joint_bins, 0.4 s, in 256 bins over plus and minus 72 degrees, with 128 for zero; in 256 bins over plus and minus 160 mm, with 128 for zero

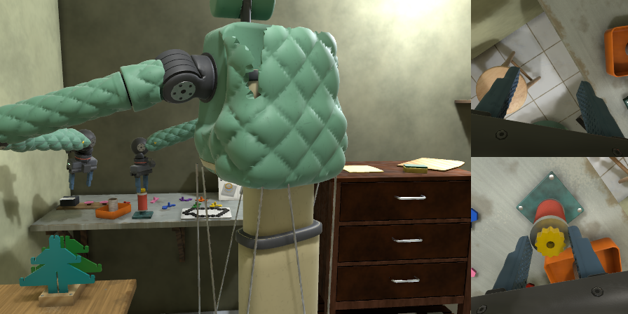R joints 77 11 -103 85 -102 74 -135, 741 151 137, 0 0 -100, -54 84 0, 42. L joints 45 68 -62 115 -126 75 64, 695 438 202, 28 8 -96, 30 -95 0, 66. Torso joints 883. Base. Camera -979 719 553, 83 -54 -15, -54 -84 0

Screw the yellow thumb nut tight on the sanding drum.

128 128 128 128 127 128 128 0 128 128 128 128 128 128 128 152 128 128 128 128
